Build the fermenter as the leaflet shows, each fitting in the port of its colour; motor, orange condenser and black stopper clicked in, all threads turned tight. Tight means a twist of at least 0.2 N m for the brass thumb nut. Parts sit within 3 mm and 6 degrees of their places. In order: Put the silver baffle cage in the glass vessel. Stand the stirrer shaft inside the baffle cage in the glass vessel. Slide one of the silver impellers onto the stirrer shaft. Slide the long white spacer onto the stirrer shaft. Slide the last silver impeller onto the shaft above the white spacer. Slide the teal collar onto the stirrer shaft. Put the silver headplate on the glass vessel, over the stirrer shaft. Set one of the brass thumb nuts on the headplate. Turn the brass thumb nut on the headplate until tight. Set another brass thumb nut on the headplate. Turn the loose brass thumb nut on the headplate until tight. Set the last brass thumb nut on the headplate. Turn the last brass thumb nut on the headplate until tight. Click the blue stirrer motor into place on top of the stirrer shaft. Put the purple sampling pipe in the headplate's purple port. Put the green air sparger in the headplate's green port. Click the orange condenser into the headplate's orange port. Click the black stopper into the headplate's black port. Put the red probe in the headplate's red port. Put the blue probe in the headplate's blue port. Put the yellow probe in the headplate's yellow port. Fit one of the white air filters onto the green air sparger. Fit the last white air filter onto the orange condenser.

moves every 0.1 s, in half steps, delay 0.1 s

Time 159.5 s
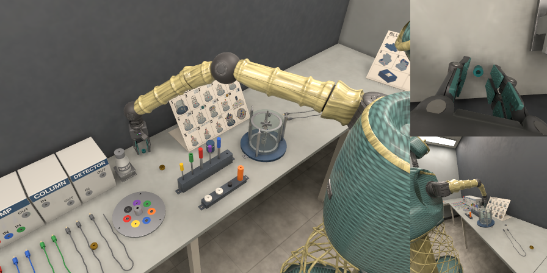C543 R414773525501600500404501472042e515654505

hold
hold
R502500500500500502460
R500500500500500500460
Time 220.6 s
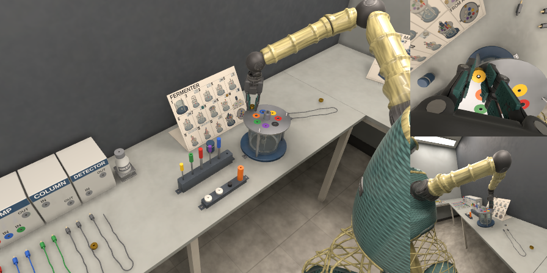C543 R550731551501600499595499469022e660628564

R500498500502604500500e495490497
R498498500502604500500
R498498500502604500500
R498498500502604500500e493484495
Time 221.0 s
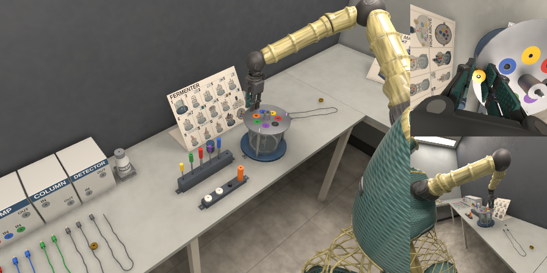C543 R550731551500600499544499410022e659626563

R498498500502604500500
R498498502502604500500e492482493
R498498502502604500500
R498498502502604500500e490478492
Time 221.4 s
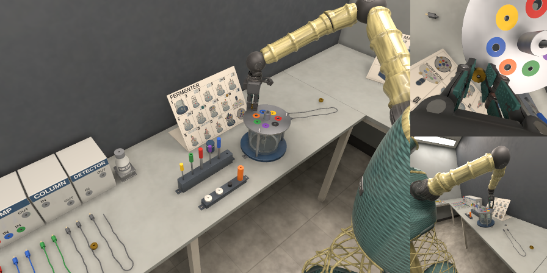C543 R550731551500600499467499406022e658623562

R498498502502604500500e490478492
R498498502502604500500e488476490
R498498502504604499500e485472489
R498498502503604497500
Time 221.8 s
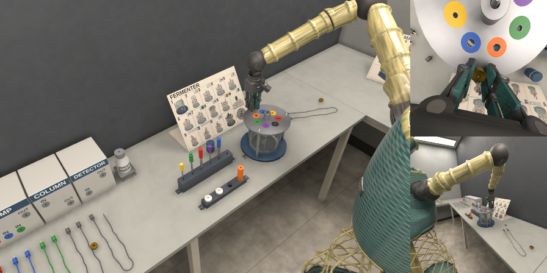C543 R550731551499600499410499457022e657619560

R498498502502604498500e481468486
R498498502502604500500
R501498504502602500500e480466484
R501498504502576500500
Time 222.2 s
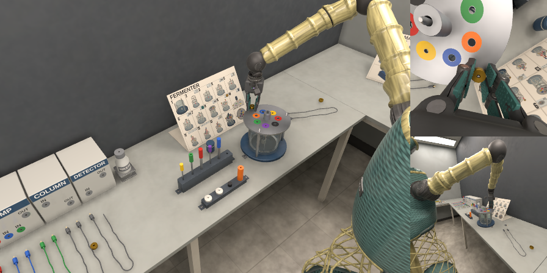C543 R549731551499600499406499534022e653612558

R501498504502534500500
hold
hold
R501496504502500500513
